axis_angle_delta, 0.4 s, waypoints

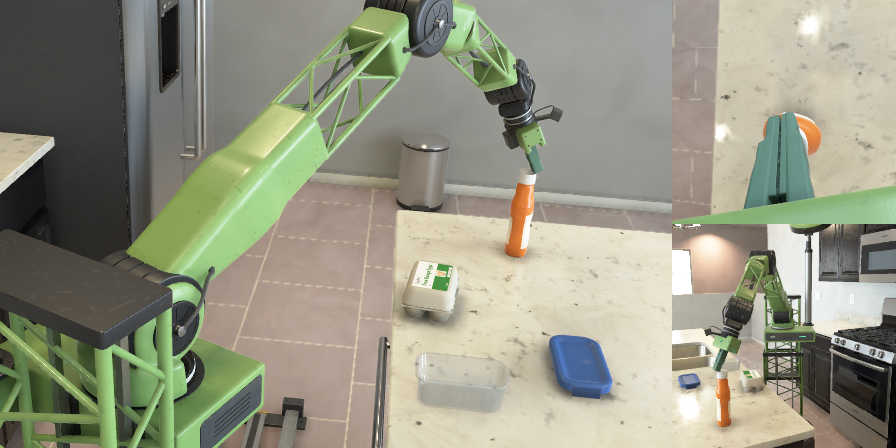R 1150 -235 204, 30 -35 -89, -76 -65 0, 0. Base. Camera -734 -719 911, 80 43 -42, 49 -87 6

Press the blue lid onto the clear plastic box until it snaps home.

position: -3.1 1.2 2.1; rotation: -0.54 0.04 0.84 14.2; gripper: 4.0
base: 0.0 0.0 0.0
